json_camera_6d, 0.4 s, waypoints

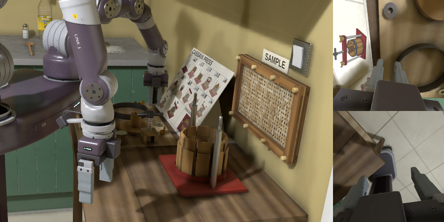R -152 162 972, -7 94 32, -26 30 -92, 94. L -50 -34 1794, -7 94 33, -99 -4 -11, 24. Base. Camera 624, 7 -94 -33
{"right": {"position": [-0.152, 0.162, 0.972], "rotation": [0.962, 0.153, -0.226, -0.263, 0.296, -0.918], "gripper": 0.094}, "left": {"position": [-0.050, -0.034, 1.794], "rotation": [0.093, 0.335, -0.938, -0.993, -0.038, -0.112], "gripper": 0.024}, "base": [0.000, 0.000, 0.000]}

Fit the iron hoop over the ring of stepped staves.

{"right": {"position": [-0.152, 0.162, 0.972], "rotation": [0.962, 0.153, -0.226, -0.263, 0.296, -0.918], "gripper": 0.094}, "left": {"position": [-0.077, -0.044, 1.823], "rotation": [0.257, 0.341, -0.904, -0.964, 0.019, -0.267], "gripper": 0.024}, "base": [0.000, 0.000, -0.001]}
